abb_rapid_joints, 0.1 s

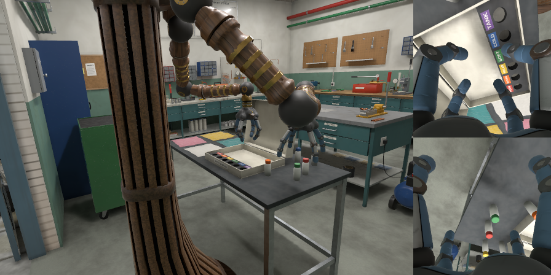R joints 34 43 -89 98 43 -97 -29, 586 -30 210, 0 0 -100, 0 100 0, 195, tips 0 -110 179, 109 0 179, 0 109 179, -109 0 179. L joints -88 -50 63 122 43 -93 81, 448 337 206, 0 0 -100, -74 -67 0, 87, tips 0 59 179, 48 0 179, 0 -48 179, -48 0 179. Torso joints 624. Base. Camera -19 -1036 590, 15 95 -26, 98 -17 -5
T_ROB_R: MoveAbsJ [34.2,42.8,-88.7,98.5,43.1,-97.1,-29.3], vmax, fine, tool0;
T_ROB_R: g_MoveTo 195.4;
T_ROB_R: Set_thumb [0.0,-109.6,178.9];
T_ROB_R: Set_index [109.4,0.0,179.0];
T_ROB_R: Set_middle [0.0,109.4,179.0];
T_ROB_R: Set_ring [-109.4,0.0,179.0];
T_ROB_L: MoveAbsJ [-87.9,-50.2,62.9,122.4,42.9,-92.8,81.1], vmax, fine, tool0;
T_ROB_L: g_MoveTo 87.2;
T_ROB_L: Set_thumb [0.0,59.0,179.3];
T_ROB_L: Set_index [47.7,0.0,179.2];
T_ROB_L: Set_middle [0.0,-47.9,179.2];
T_ROB_L: Set_ring [-47.7,0.0,179.2];
Set_torso [623.6];
Set_base [0.0,0.0,0.0];

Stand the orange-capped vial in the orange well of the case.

T_ROB_L: MoveAbsJ [-91.0,-50.6,63.4,121.9,43.5,-92.4,76.9], vmax, fine, tool0;
T_ROB_L: g_MoveTo 72.3;
T_ROB_L: Set_thumb [0.0,45.9,179.3];
T_ROB_L: Set_index [42.7,0.0,179.2];
T_ROB_L: Set_middle [0.0,-42.9,179.2];
T_ROB_L: Set_ring [-42.7,0.0,179.2];
